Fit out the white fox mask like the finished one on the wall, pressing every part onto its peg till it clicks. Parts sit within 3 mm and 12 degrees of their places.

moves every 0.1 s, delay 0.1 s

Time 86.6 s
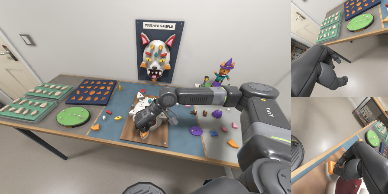C542 R497618317501600501404501473000t515536625i518546624m506544572r490540564l479539558e595562319 L377580254500600500535500406024t515480624i515426625m506456574r490460566l479461559e386547155

R499505501t501512496i501496498l500500499
R498488501t500504498i499505501m500500501r500500501l500500501
R488479506t500494499i498516501m500500504
R475479513t500490500i497518501r500501503
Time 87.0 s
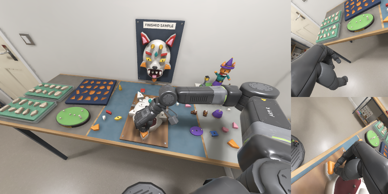C542 R497615317501600500404501473000t515538624i517550625m506544571r490540563l479539557e596561318 L377580254500600500535500406024t515480624i515426625m506456574r490460566l479461559e387547155

R461489519m500500503r500500502l500500502
R452495525r500500502e453500524
R446498529t500498500i500502500e447500523
R444500530e443500520
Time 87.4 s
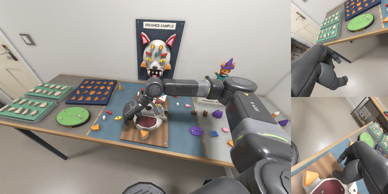C542 R481611325500600500404500473012t515528624i515566625m506544574r490540566l479539559e583561326 L377580254500600500535500406024t515480624i515426625m506456574r490460566l479461559e387547154

R443500530e441501516
R442499530
R443500530
R445502529
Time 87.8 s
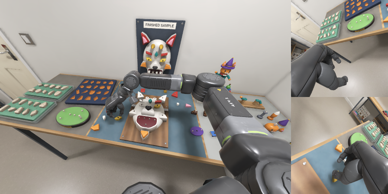C542 R458611336500600499404500473012t515528624i515566625m506544575r490540566l479539559e560561332 L377580254500600500535500406024t515480624i515426625m506456574r490460566l479461559e387547154

R450505527
R455511524
R467518519
R479525512
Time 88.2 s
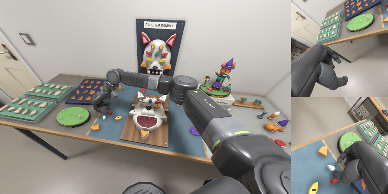C542 R439614346500600499404500473012t515528624i515566625m506544575r490540566l479539559e537563331 L377580254500600500535500406024t515480624i515426625m506456574r490460566l479461559e388547154

R491522507
R498512503
hold
R501500500
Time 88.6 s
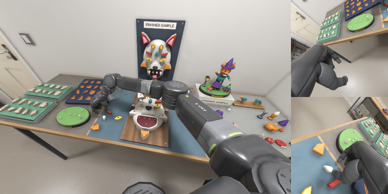C542 R435621348500600499404500473012t515528624i515566625m506544575r490540566l479539559e528568329 L378580254500600500535500406024t515480624i515426625m506456574r490460566l479461559e388547154

Re500496500
hold
hold
R502509500500503500500
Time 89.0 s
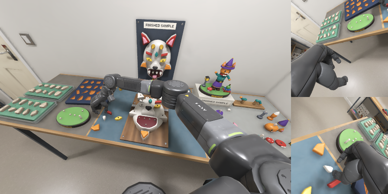C542 R434621348500600500404500473012t515528624i515566625m506544575r490540566l479539559e528567329 L377580254500600500535500406024t515480624i515426625m506456574r490460566l479461559e388547154

R502518500500504500500
R502523500500503500500
R501520501
R501516500
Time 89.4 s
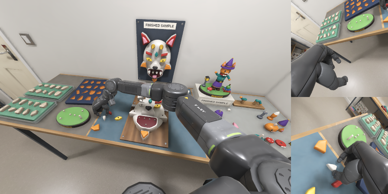C542 R435628349500600500403500477012t515528624i515566625m506544575r490540566l479539559e529570329 L377580254500600500535500406024t515480624i515426625m506456574r490460566l479461559e388547154

R501511500
R501506500
hold
hold
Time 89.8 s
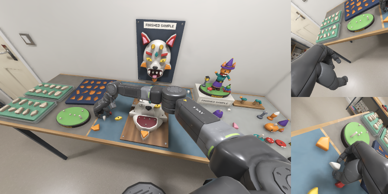C542 R435632349500600500403500477012t515528624i515566625m506544575r490540566l479539559e528573328 L377580254500600500535500406024t515480624i515426625m506456574r490460566l479461559e388547154

Rt500503500i500498500
Rt500505500i500495500
Rt500505500
Rt500505500i500495500
Rt500504500i501495500
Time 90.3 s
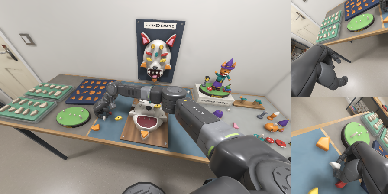C542 R435632348500600500403500477006t515532624i515562626m506544574r490540566l479539559e528573328 L377580254500600500535500406024t515480624i515426625m506456574r490460566l479461559e388547154

Rt500503499i500496499m500500499
Rt500507497i501492497m500500497r500500497l500500498
Rt501508497i501492497
Rt501510497i501491497m500500497r500500497l501500497
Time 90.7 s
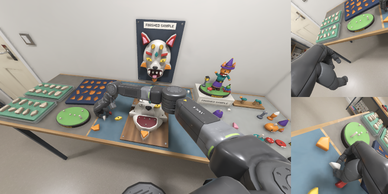C542 R435632349500600500403500477005t515532624i516560625m506544573r490540564l479539558e528573328 L377580254500600500535500406024t515480624i515426625m506456574r490460566l479461559e388547154

Rm500500497r500500497
Rm500500497r500500497l501501498
Rm500500497r500500497l500500498
hold
Rt501509498m500500497r500500497l500500498
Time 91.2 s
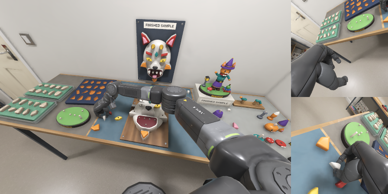C542 R435632349500600500403500477004t515533624i516560625m506544568r490540560l479540555e528573328 L377580254500600500535500406024t515480624i515426625m506456574r490460566l479461559e388547154

hold
hold
R501498500m500500497r499501498l500501498
hold
